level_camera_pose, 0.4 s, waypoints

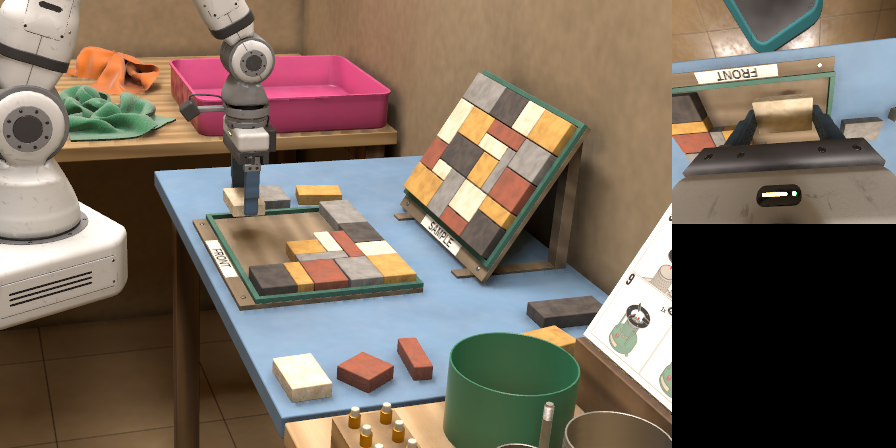R -115 586 1570, 0 100 1, -31 -1 95, 76. Camera 661, 2 37 93, 100 -5 0
R471646643500600501469499595076

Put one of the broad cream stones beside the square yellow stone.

R482649622501600500470500595067
